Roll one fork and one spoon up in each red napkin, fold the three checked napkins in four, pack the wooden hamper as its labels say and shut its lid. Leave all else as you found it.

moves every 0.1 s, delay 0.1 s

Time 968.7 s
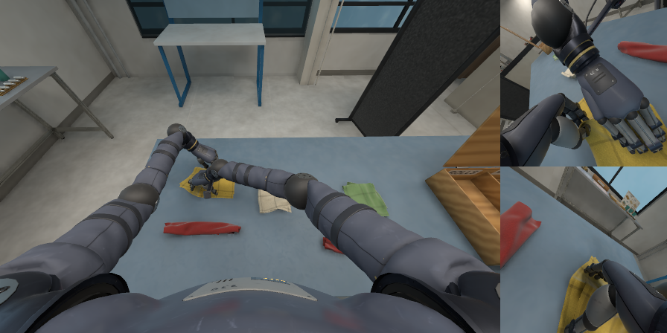C555 R451674342499600500403499524096t515489623i521605624m504606625r487607622l472603603e539598301 L457663365500600500403500524000t517456622i520441625m504443624r488445622l472443610e430604298 E500554

R501490500t500510502i500493501m500496500r500496500l500496502
R500485499t500511501i500492501m500487499r500488500e507491508
R500485497t500509501i500493500l500495502
R500490498i500495500m500496500r500497499l499498501
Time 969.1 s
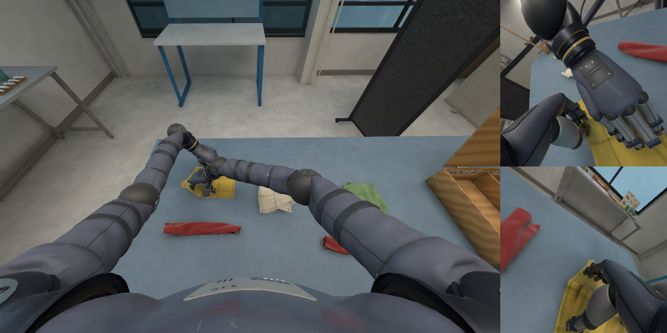C555 R451670341500600500403500524085t515498624i521598625m504598625r487598622l473597606e541596302 L457663365500600500403500524000t517456622i520441625m504443624r488445622l472443610e430604298 E500554

Rt500503500i500498500m501500500r500498500
Rt500501500i500498500m500499500r500499500
Rt500499500i500499500
Rt500504500i500495500m500496500r500497500l500497501
R501500501502500500500i500495500m500495500r500496500
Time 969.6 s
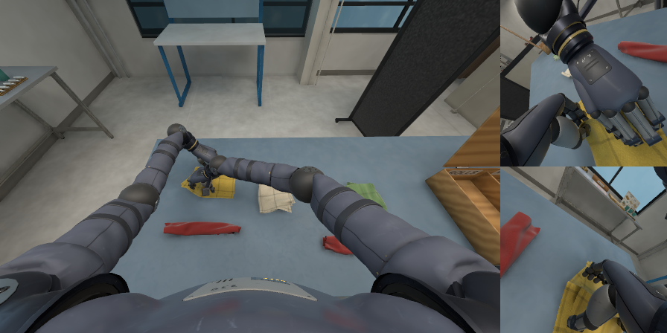C555 R451668341500600500403500524079t515500624i521594625m504595625r487595622l472594607e542595304 L457663365500600500403500524000t517456622i520441625m504443624r488445622l472443610e430604298 E500554

R502500503503500500500t500506500i500494500m500491500r500492500l500494501
R503500505504500499500t500506500i500494500m500495500r500495500l500496500
R503500505504500499500t500509500i500491500m500492500r500493500l499494500
R503501505505500499500t500505500i500495500m500495500l499496499
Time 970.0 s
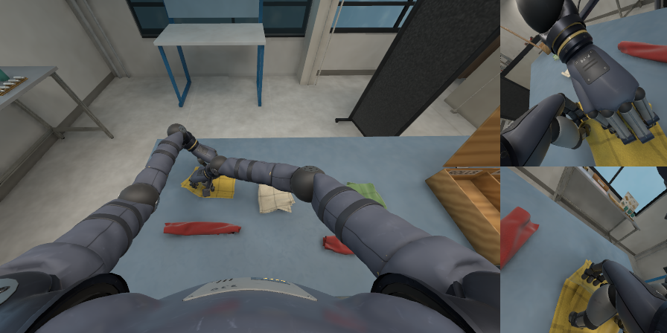C555 R452669343501600505403500524063t515508624i521585625m504587625r487588622l473584611e543594304 L457663365500600500403500524000t517456622i520441625m504443624r488445622l472443610e430604298 E500554

R503501504506500499500t500505500i500495500m500495500r500495500l499496498
R502502502506500499500t500504500i500495500m500495500r500495500l500500499
R502504501505500500500t500504500m500495500r500495500l500499500
R501507501t500500501i500499500m500499500r500495500e499508495
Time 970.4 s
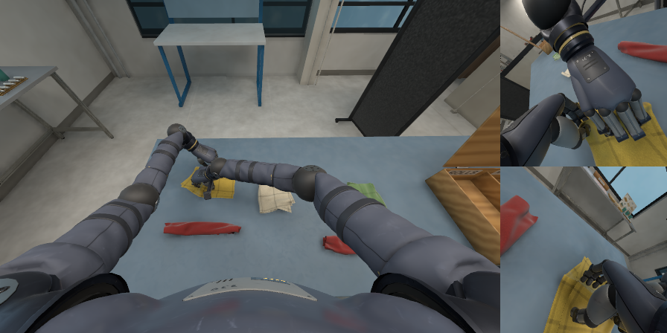C555 R453669345502599513403499524049t515514624i521578625m504579625r487581622l472580609e544594304 L457663365500600500403500524000t517456622i520441625m504443624r488445622l472443610e430604298 E500554

R501511501t500505500i500498500m500499500l500499500e496510492
R500512499t500502500i500499500m500499500e494508493
R500511500t500504499i500498500m500498500r500494500l500495500e494505495
R500507499t500499500i501500500r500500499l500500499e497503498
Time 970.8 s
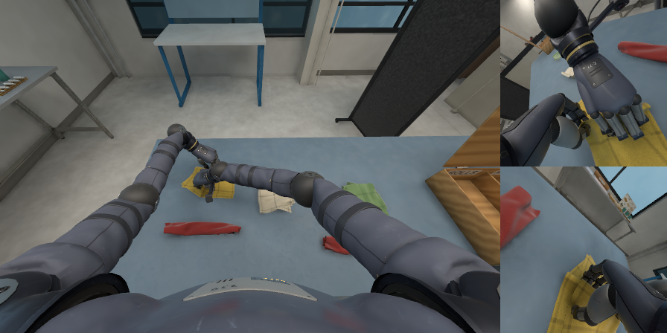C555 R453674345502599514403499524044t515518624i521576625m504577625r487577622l472579609e543598302 L457663365500600500403500524000t517456622i520441625m504443624r488445622l472443610e430604298 E500554

Rt500499500i500501500r500502500l500501500e499502500
Ri500501500r500503500
hold
hold
Rt501503500i500499500m500499500r500494500l500494500
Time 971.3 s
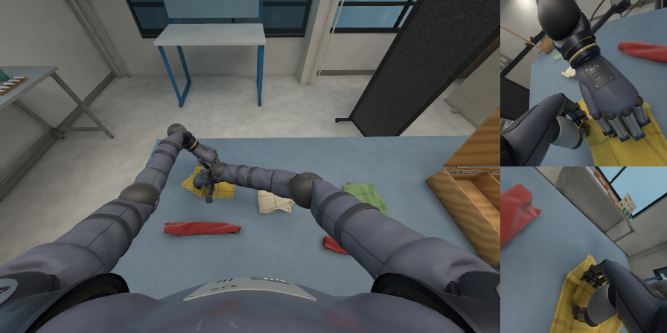C555 R453674345502599514403499524043t514518624i521576625m504576625r487577622l472579609e542598302 L457663365500600500403500524000t517456622i520441625m504443624r488445622l472443610e430604298 E500554

Rt501511499i500495500m500497500
Rt502517497i500491499m500495499
R500503500t502518496i500490498m500494498r500497500l500498500
Rt501513497i500491498m500494499r500496500l500496500
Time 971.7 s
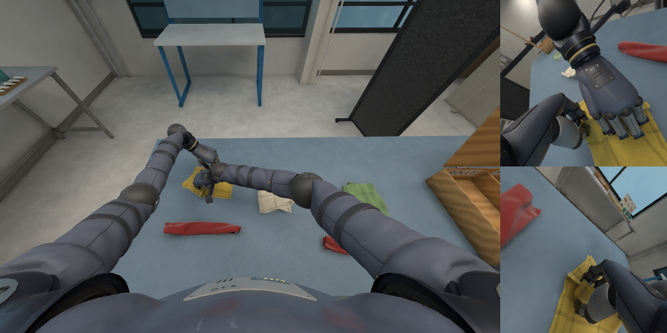C555 R453674345502599514403498524026t516531622i521570625m504572625r487571622l472573609e542598301 L457663365500600500403500524000t517456622i520441625m504443624r488445622l472443610e430604298 E500554

R501502500t500504500i500495500r500496500l500495500
Rt500504500i500495500m500496500r500496500l500496500
Rt500501500i500497500m500497500r500496500l500496500
Rt500504499i500495499m500496500r500496500l500496500
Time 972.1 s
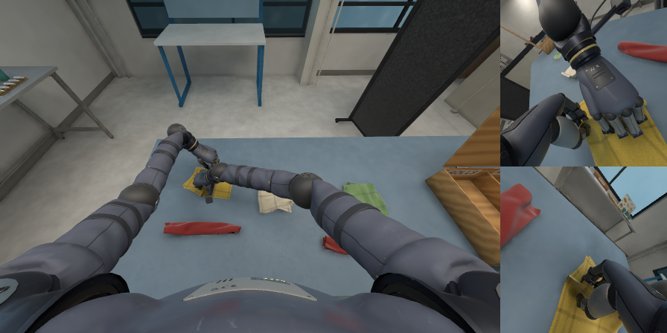C555 R453675345501599514403498524010t516539621i521563624m504566624r487566622l472568609e542598301 L457663365500600500403500524000t517456622i520441625m504443624r488445622l472443610e430604298 E500554

Rt500501500i500497500r500496500l501496500
Rt500505499i500496500m500497500
Rt500505499i500496500m500497500r500497500l500498500
Rt500506498i500496499m500497499l500498500
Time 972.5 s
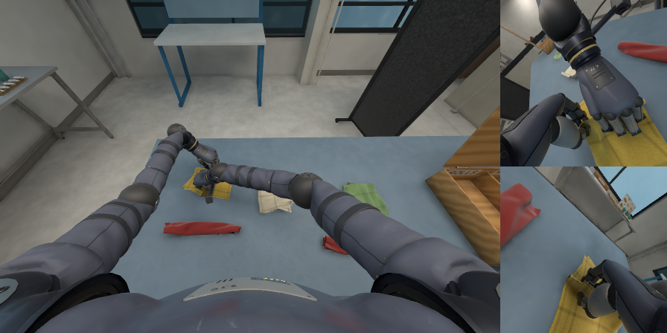C555 R453675345501599514403498524005t516541621i521560624m504563624r487562622l473564609e542598301 L457663365500600500403500524000t517456622i520441625m504443624r488445622l472443610e430604298 E500554

R501501500500500500500t500505499i500495499m500496500r500497500l500497500
hold
Rt501506498i500495499m500497500r500498500l500498500
Rt501507497i500494498m500497499r500497500l500497500
Rt501508497i500493498m500496499
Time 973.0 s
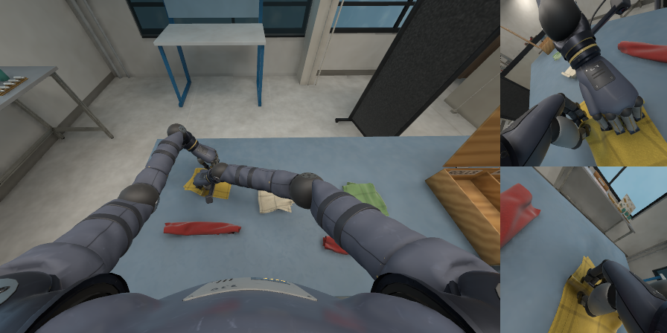C555 R453675345501599514403498524001t516543621i521558624m504560624r487558622l472560609e542598301 L457663365500600500403500524000t517456622i520441625m504443624r488445622l472443610e430604298 E500554

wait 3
Rr500499500
Ri499493498l500499500
Rt500509497
hold
Ri500492498m500496499
Rr500499500
Rt501510496l500499500
Rm500496498r500498500
R502501500
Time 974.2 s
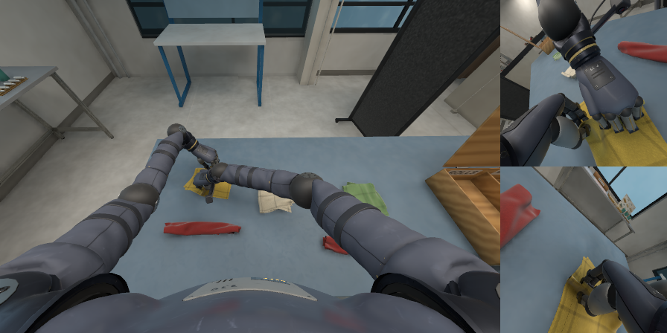C555 R453674345501599514403498524000t516542622i521558625m504558625r487555622l472556609e542598301 L457663365500600500403500524000t517456622i520441625m504443624r488445622l472443610e430604298 E500554

R502500500
R501500500t501510497
hold
Rt500505498i499494498m500498499
Rt500507497i499493497m500497499l500499500
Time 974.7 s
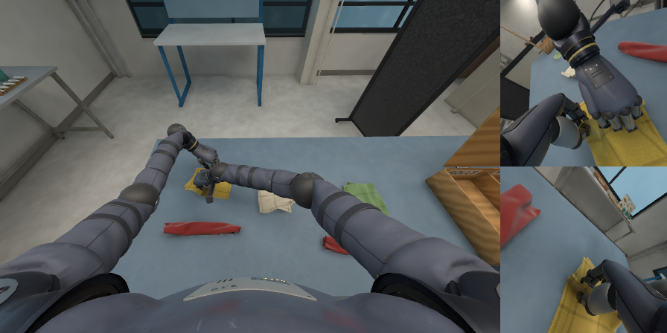C555 R453674345501599514403498524000t516543622i521558625m504558624r487554622l472556609e543598301 L457663365500600500403500524000t517456622i520441625m504443624r488445622l472443610e430604298 E500554

Rt500505498i500493498
Rt500501500i500496499m501498500
hold
R500500500t500504499i500495498
R500496499t500502500i500497499
R500493499r500499500
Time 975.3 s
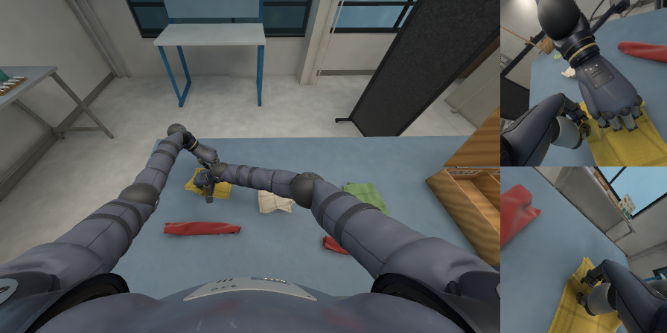C555 R453674345501599514403498524001t516541623i521557625m504557625r487554622l472555609e543598301 L457663365500600500403500524000t517456622i520441625m504443624r488445622l472443610e430604298 E500554

R500489499499500500500t500503499i500497499
R500488498498500499500i500496499r500499500l500499500
R500487498498500499500
R499487498
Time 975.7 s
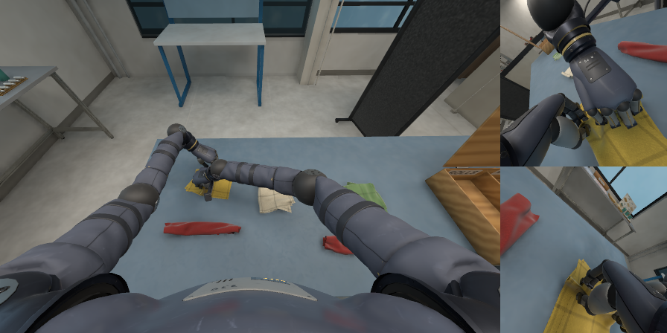C555 R453670344502599512403499524001t516541623i521557625m505557625r487553622l472554609e544597303 L457663365500600500403500524000t517456622i520441625m504443624r488445622l472443610e430604298 E500554

R499489499499500500500
R499491499498500500500
R500495499
hold
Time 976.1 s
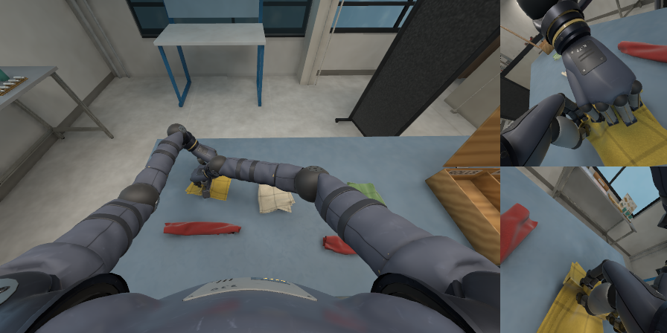C555 R453665344502599510403500524001t516541623i521556625m505557625r487553622l472554609e546595304 L457663365500600500403500524000t517456622i520441625m504443624r488445622l472443610e430604298 E500554

hold
hold
R500494499 L500494500
R500488498 L500488500
R500484499500499500500 L499484500
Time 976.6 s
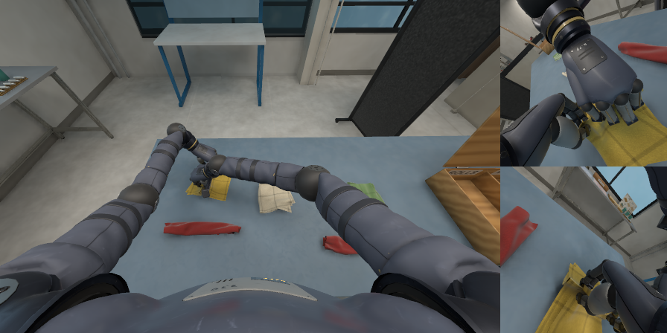C555 R453664343502599510403500524001t516541623i521556625m505557625r487553622l472554609e546595305 L457662365500600500403500524000t517456622i520441625m504443624r488445622l472443610e430604298 E500554

R500483499 L499483499500499500500
R499481498500499500500 L498482498500498500500
R498481498500498500500 L497481497500498500500
R498480497500497500500 L496480497500498500500
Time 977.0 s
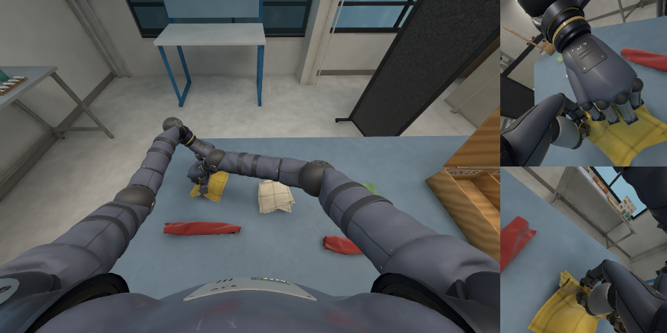C555 R453657343502599510403500523001t516541623i521556625m505557625r487553622l472554609e548592307 L457655365500600500403500523000t517456622i520441625m504443624r488445622l472443610e427604296 E500554

R497480496500497499500 L495480496500497500500
R495480494500497500500 L493480495500496500500
R492480492500496500500e498489505 L489481493500496500500
R491482491500495500500e496488505 L486482492500495500500
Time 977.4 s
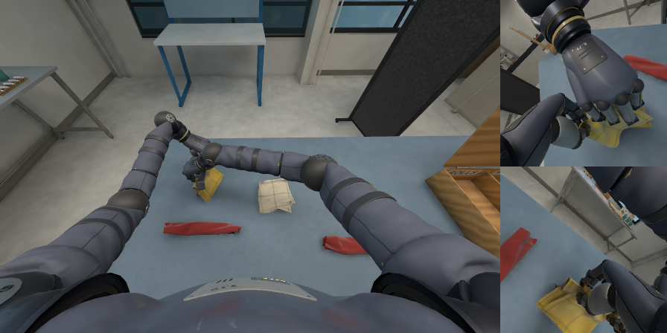C555 R451647341502599510402500518001t516541623i521556625m505557625r487553622l472554609e549589309 L454645363500600501402500518000t517456622i520441625m504443624r488445622l472443610e423605294 E500554

R489482490500494500500 L485483490499495500500
R489484489500494500500 L485484490499495500500e480499490
R488485490500495500500 L485486490500495500500e479499489
R490488491500495500500 L486487490500495500500e480498489
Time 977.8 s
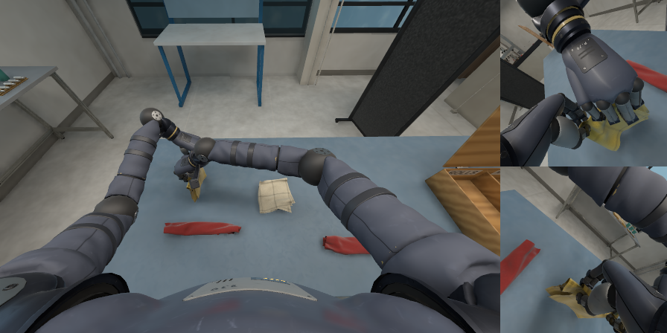C555 R446640336501599511400500510001t516541623i521556625m505557625r487553622l472554609e547584310 L447638359499600500401499510000t517456622i520441625m504443624r488445622l472443610e417606290 E500554

R491489491500496500500 L487490491500495500500e480497490
R492491491500496500500 L489492492500496500500e484497491
R493494493500497500500 L491494493499497500500
R496497496 L495497496
